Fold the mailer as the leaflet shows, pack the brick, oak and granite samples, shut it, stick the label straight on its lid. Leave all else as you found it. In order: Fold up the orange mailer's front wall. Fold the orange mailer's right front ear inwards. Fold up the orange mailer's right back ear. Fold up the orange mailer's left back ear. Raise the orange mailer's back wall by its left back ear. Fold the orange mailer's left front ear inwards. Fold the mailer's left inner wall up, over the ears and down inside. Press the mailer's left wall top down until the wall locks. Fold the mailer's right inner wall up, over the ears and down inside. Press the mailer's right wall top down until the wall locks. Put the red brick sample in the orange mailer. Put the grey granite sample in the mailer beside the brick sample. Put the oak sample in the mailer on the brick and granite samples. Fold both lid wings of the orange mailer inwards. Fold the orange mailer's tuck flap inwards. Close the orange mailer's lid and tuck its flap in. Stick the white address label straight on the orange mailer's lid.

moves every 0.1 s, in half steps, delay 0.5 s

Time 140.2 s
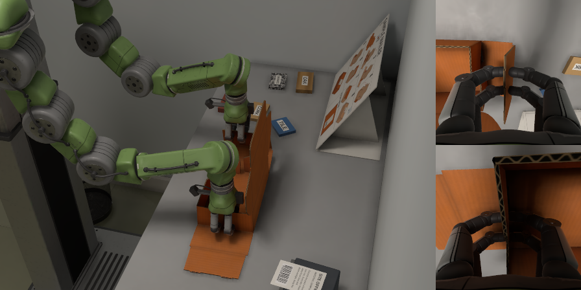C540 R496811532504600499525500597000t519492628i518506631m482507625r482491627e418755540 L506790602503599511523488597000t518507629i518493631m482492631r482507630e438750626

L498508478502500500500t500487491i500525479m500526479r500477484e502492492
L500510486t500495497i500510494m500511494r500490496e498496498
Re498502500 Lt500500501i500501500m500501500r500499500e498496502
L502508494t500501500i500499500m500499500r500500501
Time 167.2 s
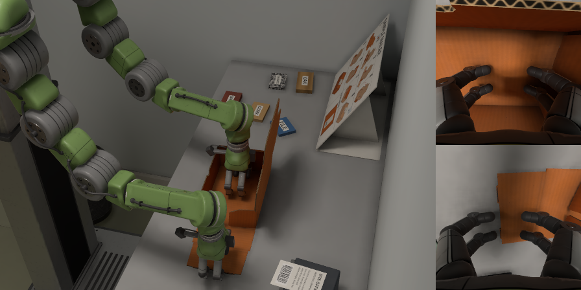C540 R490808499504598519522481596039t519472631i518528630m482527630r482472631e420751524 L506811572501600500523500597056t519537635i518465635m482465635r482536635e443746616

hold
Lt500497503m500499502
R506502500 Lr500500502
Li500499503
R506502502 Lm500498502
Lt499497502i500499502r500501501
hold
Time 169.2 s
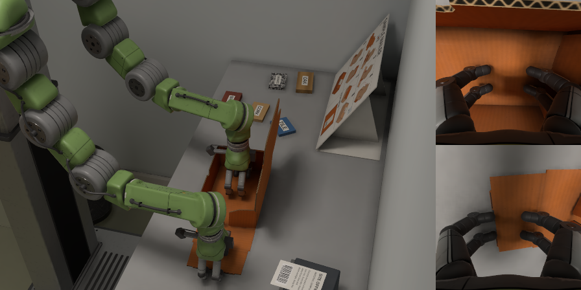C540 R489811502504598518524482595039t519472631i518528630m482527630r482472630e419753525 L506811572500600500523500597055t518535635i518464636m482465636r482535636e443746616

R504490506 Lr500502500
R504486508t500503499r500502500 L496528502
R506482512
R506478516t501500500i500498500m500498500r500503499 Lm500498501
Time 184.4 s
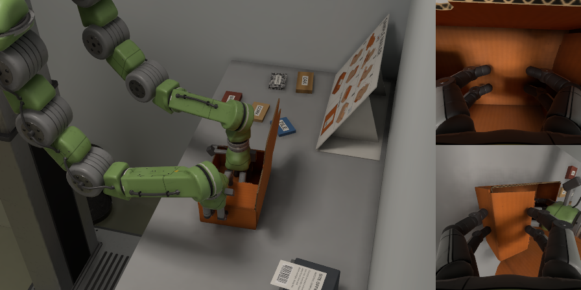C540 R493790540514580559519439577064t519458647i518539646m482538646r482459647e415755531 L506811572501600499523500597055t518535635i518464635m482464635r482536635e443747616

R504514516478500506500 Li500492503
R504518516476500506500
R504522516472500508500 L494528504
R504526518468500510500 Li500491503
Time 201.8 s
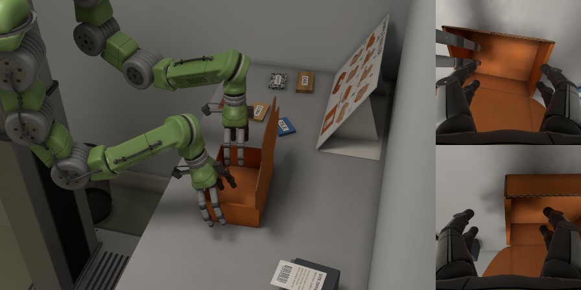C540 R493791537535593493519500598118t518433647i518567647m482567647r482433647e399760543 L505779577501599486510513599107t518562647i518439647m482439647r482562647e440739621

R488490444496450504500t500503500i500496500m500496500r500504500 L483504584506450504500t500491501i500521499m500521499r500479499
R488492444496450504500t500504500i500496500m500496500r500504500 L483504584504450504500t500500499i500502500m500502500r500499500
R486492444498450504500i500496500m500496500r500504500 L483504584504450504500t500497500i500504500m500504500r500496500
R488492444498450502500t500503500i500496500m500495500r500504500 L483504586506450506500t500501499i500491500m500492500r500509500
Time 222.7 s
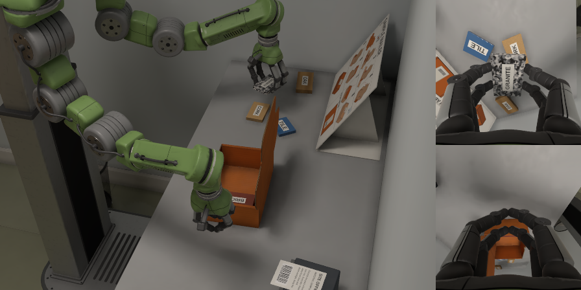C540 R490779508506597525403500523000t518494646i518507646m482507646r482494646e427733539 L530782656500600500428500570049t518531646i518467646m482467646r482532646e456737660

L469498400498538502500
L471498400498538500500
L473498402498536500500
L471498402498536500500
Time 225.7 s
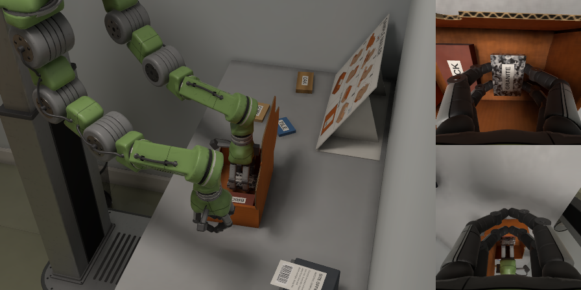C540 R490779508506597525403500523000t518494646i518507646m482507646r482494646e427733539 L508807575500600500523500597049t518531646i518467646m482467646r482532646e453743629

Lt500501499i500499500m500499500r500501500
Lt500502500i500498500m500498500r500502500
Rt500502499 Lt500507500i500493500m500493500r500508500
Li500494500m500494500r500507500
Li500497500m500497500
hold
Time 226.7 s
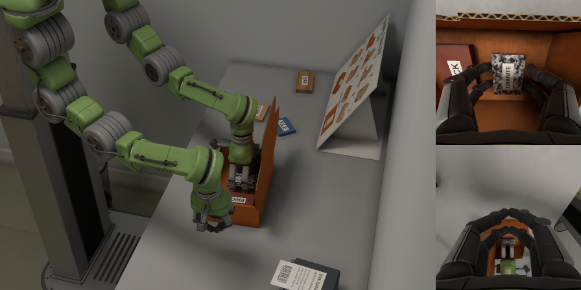C540 R490779508506597525403500523000t518494646i518507646m482507646r482494646e427733539 L508807575500600500523500597065t518540646i518459647m482459647r482540646e453743629

L498486502t501501500
L498474502
L498452502
L498424502
L502408512500498500500t499505500i500494500m500494500r500506500
Rt500503499 L506406530502492500500t499506500
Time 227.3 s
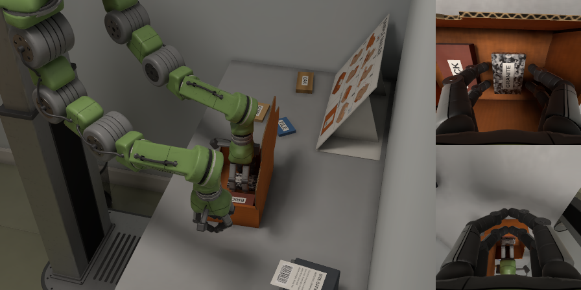C540 R490779508506597525403500523000t518494646i518507646m482507646r482494646e427733539 L509807575500600500523500597067t518541646i518458647m482458647r482542646e453743629

L512428556502484500500
L517460584502476498500t500502500
L521486602504472498500
L523496608504470498500
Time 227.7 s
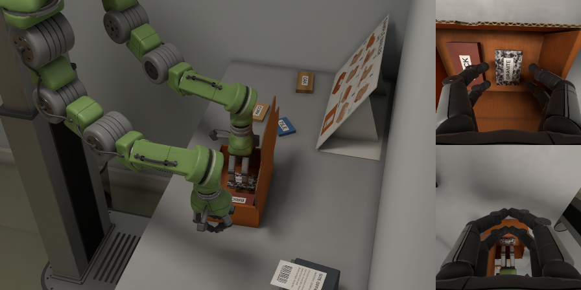C540 R490779508506597525403500523000t518494646i518507646m482507646r482494646e427733539 L508797575500600500523500597067t519542646i518458647m482458647r482542646e453740629

L525498608504470496500
L523498606506470496500
L525498604506468496500
L527498602504468496500
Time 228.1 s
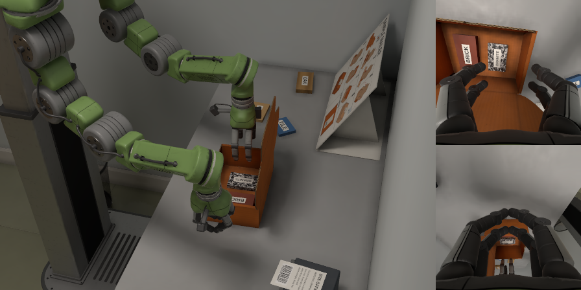C540 R490779507506597525403500523000t518494646i518507646m482507646r482494646e427733539 L511782585502600500512500599079t518547646i518453647m482453647r482547646e452736634

L535498600504466496500
L543500598504464494500
L549500594506462494500
Rt500502499 L553500592506460494500
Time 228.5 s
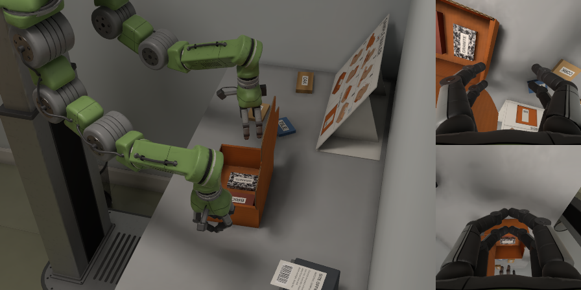C540 R490779508506597525403500523000t518494646i518507646m482507646r482494646e427733539 L516781608504600503490497599079t518547646i518453647m482453647r482547646e449738644

L555498590506460494500
L553500590506460494500
L553498590504460492500
L555498590504460492500
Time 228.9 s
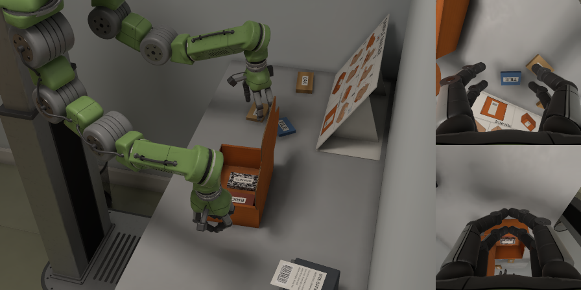C540 R490779508506597525403500523000t518494646i518507646m482507646r482494646e427733539 L524781629506600506465496594079t518547646i518453647m482453647r482547646e450738651

L555498590506460492500
L555498590506460492500
L555498590504460492500
L555498588504460492500
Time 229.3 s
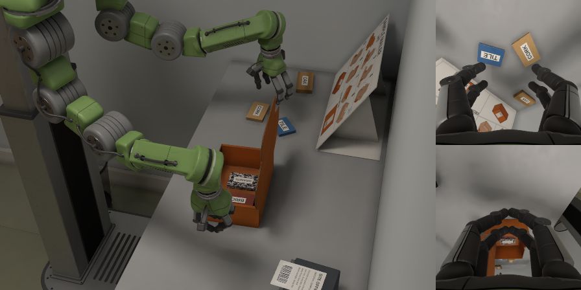C540 R491779508506597525403500523000t518494646i518507646m482507646r482494646e427733539 L536781649506599512439494579079t518547646i518453647m482453647r482547646e458736655

L555498588506460492500
L555498590506460492500
L551506580504464494500
Rm500496499 L542520564504472494500
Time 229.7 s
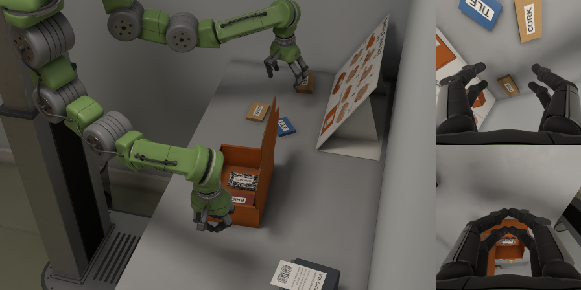C540 R490779508506597525403500523000t518494646i518507646m482507646r482494646e427733539 L548781669506598517418495557079t518547646i518453647m482453647r482547646e468733660

L526528542504482494500
L510528518502492496500
Rr500504498 L500520502
L498508496
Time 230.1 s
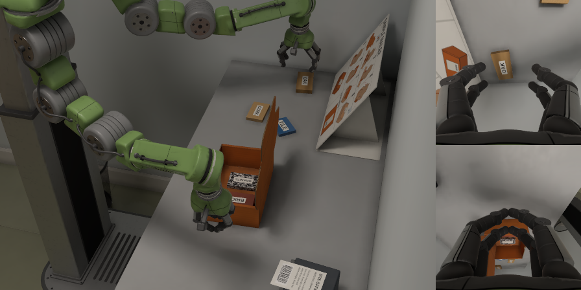C540 R491779508506597525403500523000t518494646i518507646m482507646r482494646e427733539 L560782688504598522405497530079t518547646i518453647m482453647r482547646e481725667

hold
hold
hold
hold
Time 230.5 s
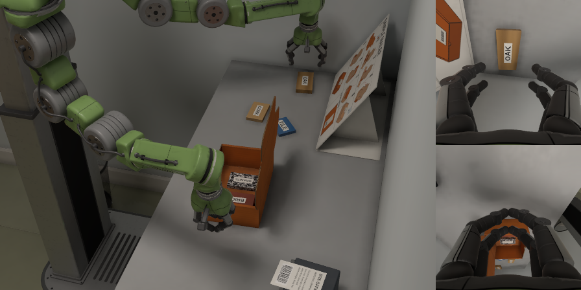C540 R491779508506597525403500523000t518494646i518507646m482507646r482494646e427733539 L567787699502597524401499515079t518547646i518453647m482453647r482547646e489720672

hold
L496496498
hold
L498498498
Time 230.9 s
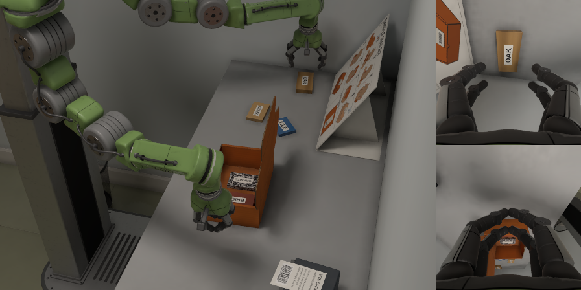C540 R491779508506597525403500523000t518494646i518507646m482507646r482494646e427733539 L567789698503597524401499515079t518547646i518453647m482453647r482547646e488721672

hold
Rm500497498
L496500500
Rt500503499 L496508498
L496520498
L496542498500500498500
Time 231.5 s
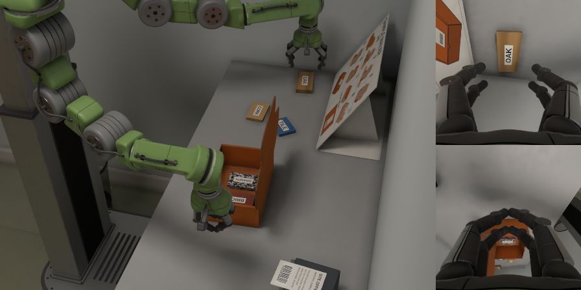C540 R490779508506597525403500523000t518494646i518507646m482507646r482494646e427733539 L567788698503597524401499515079t518547646i518453647m482453647r482547646e488721672

L496560496
L496564496
L496556498t500496500i500503500m500503500r500497500
L496542500t500491500i500508500m500508500r500491500
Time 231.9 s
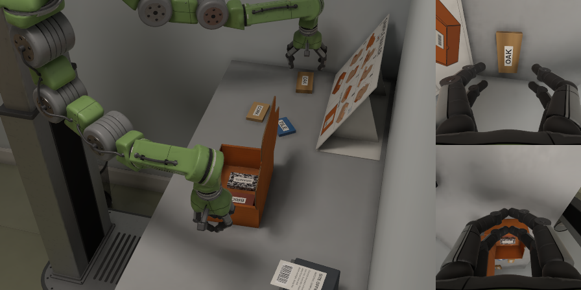C540 R490779508506597525403500523000t518494646i518507646m482507646r482494646e427733539 L567791698503597524401499515079t518547646i518453647m482453647r482547646e488721672

L496524500500502498500t500488500i500512500m500512500r500487500
L498508500t500488500i500512500m500512500r500488500
Lt500489500i500512500m500512500r500489500
Lt500491499i500513498m500513498r500487498
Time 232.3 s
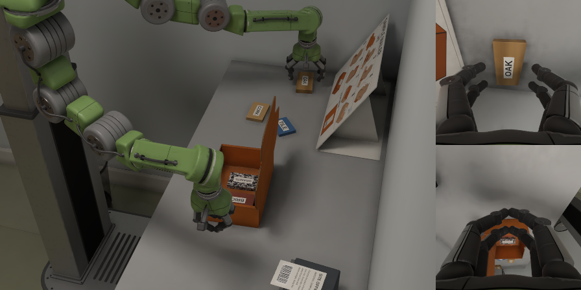C540 R491779508506597525403500523000t518494646i518507646m482507646r482494646e427733539 L566803697503597524401500515079t518547646i518453647m482453647r482547646e489723671

Lt500479494i500532490m500531490r500469491
Lt500466486i500549477m500548477r500454478
Rr500503499 Lt500463484i500551474m500548476r500453476
L494500500t500465485i500549476m500541481r500460481
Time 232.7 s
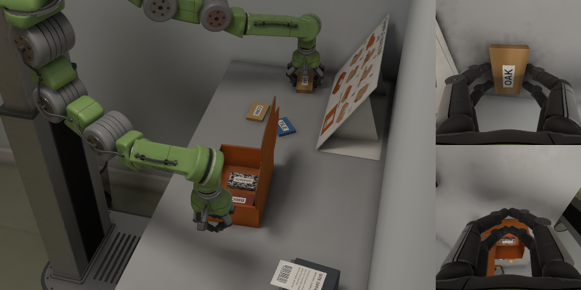C540 R491779508506597525403500523000t518494646i518507646m482507646r482494646e427733539 L567807697504597524401500516054t518534646i518464647m482465647r482535646e491723672

L494488500t500467487i500546478m500540482r500461482
L496470500t500469488i500545480m500539483r500463484
L498436500m500538483
Rt500502499 L494410498t500470489i500544481m500537484r500464485
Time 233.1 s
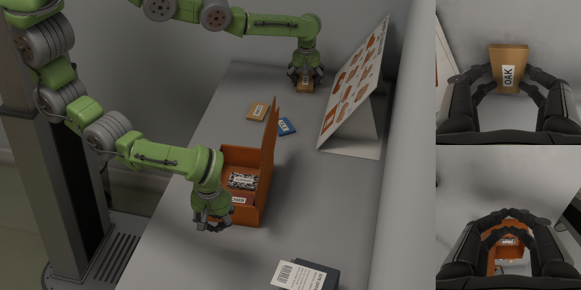C540 R490779508506597525403500523000t518494646i518507646m482507646r482494646e427733539 L567807697504597524401500516049t518532646i518467646m482471645r482528645e491723672

L490400492500502500500r500465485
L484404480500508500500
L468434454500520502500t500471489i500543482m500536485r500466485
L451468428500534502500
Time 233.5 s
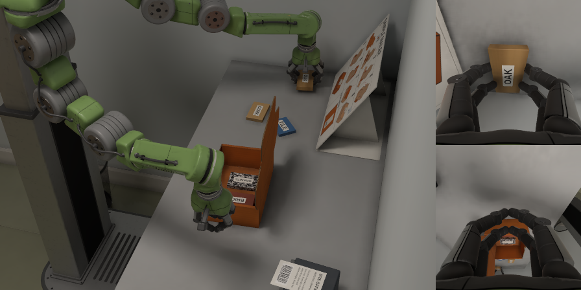C540 R491779508506597525403500523000t518494646i518507646m482507646r482494646e427733539 L567803697504597524401500516049t518532646i518467646m482471646r482527645e489724671

L441490414500540502500m500535485r500466486e432546461
L441496410500540502500e436546464
L441500410500540502500
L441500410500542502500
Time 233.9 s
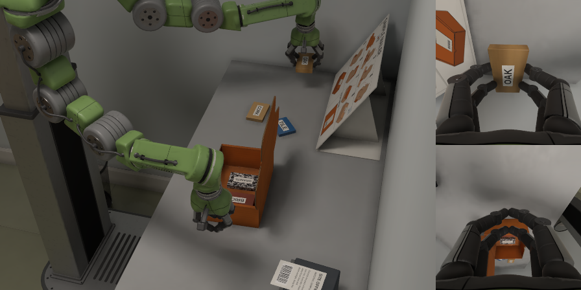C540 R490779508506597525403500523000t518494646i518507646m482507646r482494646e427733539 L564783694507597524402502521049t518532646i518467646m482471646r482527645e484723670

L441500410500542502500
L443500410500542502500
L441500410500542502500
L441500412500542502500
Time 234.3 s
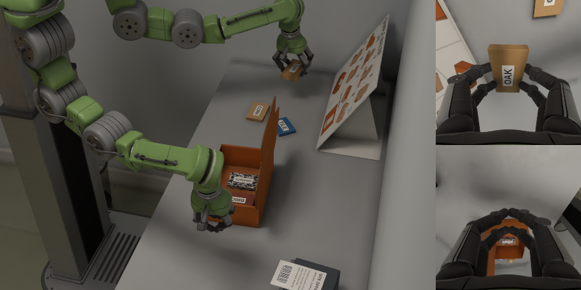C540 R490779508506597525403500523000t518494646i518507646m482507646r482494646e427733539 L553781676513597521412501548049t518532646i518467646m482471646r482528646e470732663

L443500412500542502500
L443500410500542502500
L441502410500540502500
L443502412498540502500
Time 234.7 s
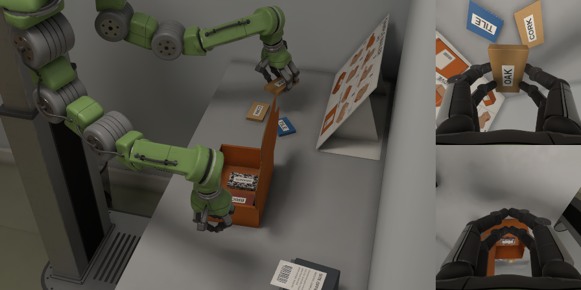C540 R490779508506597525403500523000t518494646i518507646m482507646r482494646e427733539 L539781654519597516434501575049t518532646i518467646m482471646r482528646e453739656

L447500410498538502500
L453500404498536502500
Rm500496499e502498500 L463500400500530502500e500506476
L471500398500526500500
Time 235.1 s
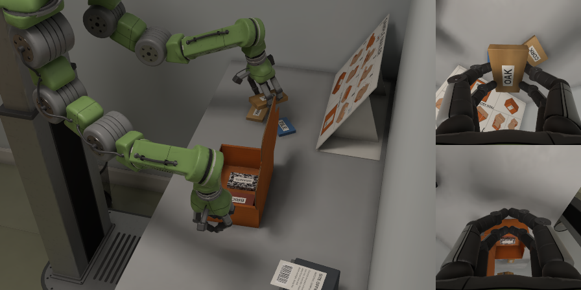C540 R490779508506597525403500523000t518494646i518507646m482507646r482494646e427733539 L529781637523597511456500590049t518532646i518467646m482471646r482528646e445741654

L473498398498524500500
L473500400498524502500
Rr500504498 L473500400498524502500
L473498400498524500500
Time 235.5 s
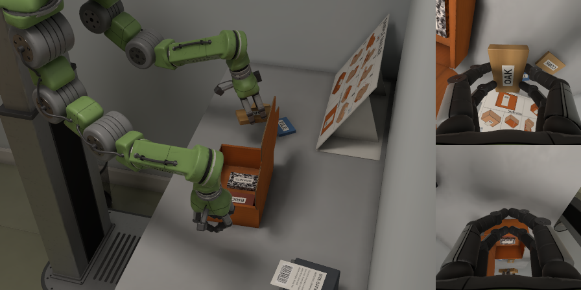C540 R490779508506597525403500523000t518494646i518507646m482507646r482494646e427733539 L518781617524597505481500598049t518532646i518467646m482471646r482528646e439742652

L473498400498524500500
L473500402498524500500
L475516410498522500500
L479536424498518500500
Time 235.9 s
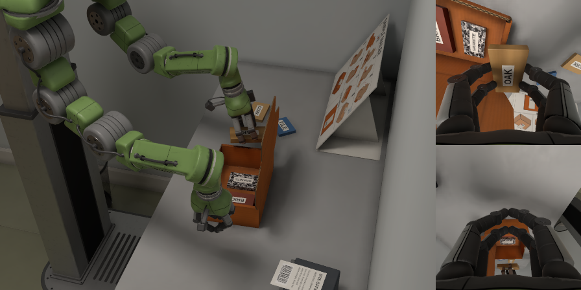C540 R491779508506597525403500523000t518494646i518507646m482507646r482494646e427733539 L513781595524597501499499600049t518532646i518467646m482471646r482528646e441741644

L486560456498512500500
L494574486
L500570502
L500556504
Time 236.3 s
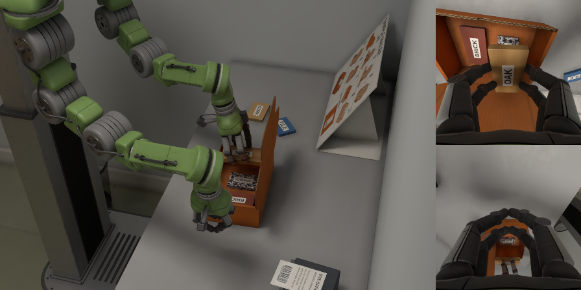C540 R490779508506597525403500523000t518494646i518507646m482507646r482494646e427733539 L507782573524597497517499599049t518532646i518467646m482471646r482528646e444739634

L500540504
L500524504t500478493i500534488m500527491r500473490
Rt500503499 L498514506t500492498i500512498m500510498r500490498
Lt500501500i500499500m500499500r500501500
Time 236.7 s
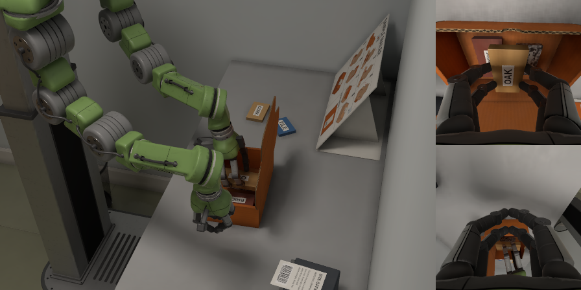C540 R490779507506597525403500523000t518494646i518507646m482507646r482494646e427733539 L505795564523597495524499597049t518532646i518467646m482471646r482528646e444741629

Lt500501500i500499500m500498500
Rr500503499 Lt500501500i500499500m500497500r500502500
Rm500497498 Lt500501500i500498500m500496501r500503501
Lt500505500i500495500m500490502r500509501
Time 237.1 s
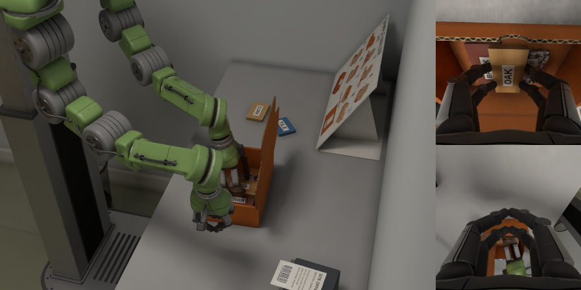C540 R490778508506597525403500523000t518494646i518507646m482507646r482494646e427733539 L505801564525597494523500597050t518532646i518466647m482471646r482528646e444743630

Lt500509500i500492500m500485502r500515501
Rm500497499 Lt500507500i500495500m500484502r500516501
Lt500503500i500495500m500493500r500507500
Lm500499500r500501500
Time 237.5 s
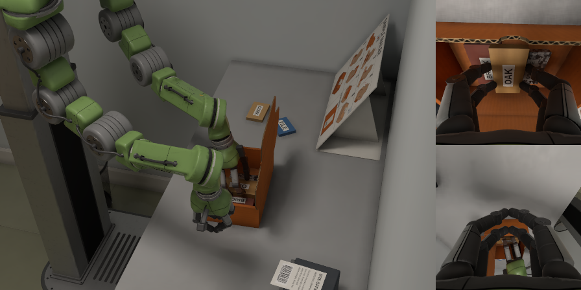C540 R490779508506597525403500523000t518494646i518507646m482507646r482494646e427733539 L505802564524597494524501597055t518535646i518464647m482471645r482529645e444744630

Lt500499500i500495501m500503500r500498500
Li500494501r500498500
L498500504
Li500494501
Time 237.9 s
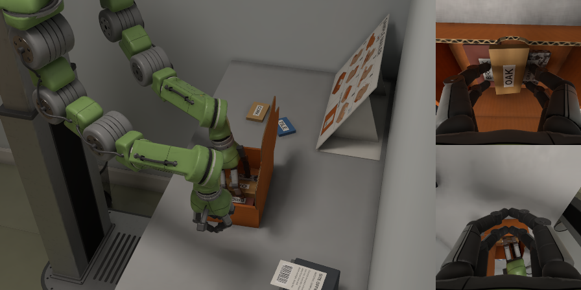C540 R490779508506597525403500523000t518494646i518507646m482507646r482494646e427733539 L505802564524597494524501597066t518543646i518461646m482455647r482544647e444743630

Rt500502499 L500500504i500495501
Rm500496499
hold
Rr500504498 Li500498500
L498500504
R498488502e500490500 L498492504i500499500e500492500
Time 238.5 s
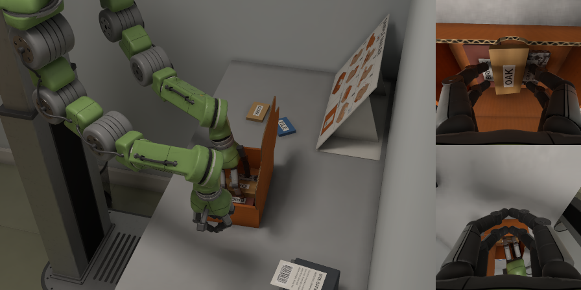C540 R490779508506597525403500523000t518494646i518507646m482507646r482494646e427733539 L505802564523597494524500597069t518542646i518457647m482458647r482542647e444743630

R498474502e502478500 L498478502e500480500
R498466502e502470500 L500466502i500502500e500472498
R498472504e502474500 L498470502e500472500
R498486504e502484500 Li500503500e500482500
Re502496498
Re502500500 Le500500500
hold
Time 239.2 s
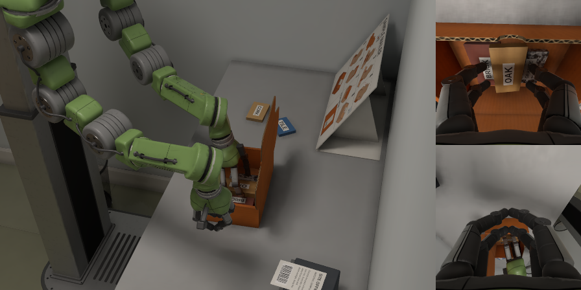C540 R490776507506597525403500523000t518494646i518507646m482507646r482494646e427731539 L505800564524597494524500597071t518542646i518455647m482458647r482542647e444741630

hold
R502494502m500497499r500503499 L498484504
R506492502t500496500i500503500m500503500r500497500 L500464506t500497500i500502500m500503500r500497500
R510490502t500485501i500514501m500515501r500485501 L500440512500506500500t500492500i500508500m500508500r500492500
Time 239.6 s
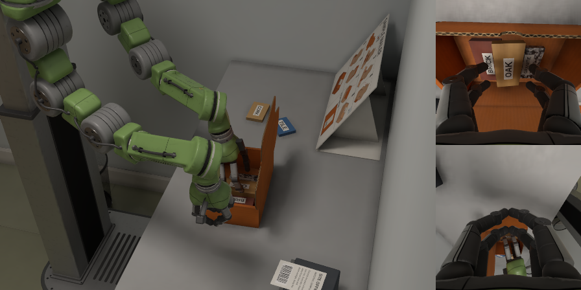C540 R490773508506597525403500523000t518494646i518507646m482507646r482494646e427727539 L505797564524597494523500597069t518542646i518457647m482458647r482542647e444738630

R514488502t500478501i500521501m500522501r500478501 L502424522500516500500t500488500i500512500m500512500r500488500
R518486502t500482500 L506430544500532500500t500488500i500512500m500512500r500488500
R518484504t500491499i500510500m500510500r500489500 L510448564500548500500t500496500i500506499m500507499r500494499
R518484504t500498499 L511464576500556500500t500484496i500523493m500524493r500477493
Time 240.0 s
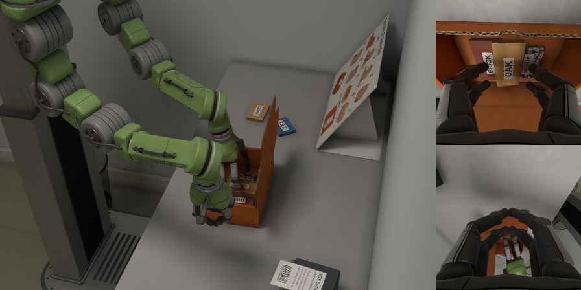C540 R491773508506597525403500523000t518494646i518507646m482507646r482494646e427727539 L505795564524597494524500597068t518542646i518458647m482458647r482542647e444737630

R520484502r500499500 L513472576500556500500t500498500i500503500m500503500r500497500
R520486502m500499500 L513476576500556500500t500489497i500516496m500515496r500485496
R520488502t500501501i500499500r500501500 L517476574500556500500t500505502i500492503m500491503r500508503
R522488500 L521476570502556500500
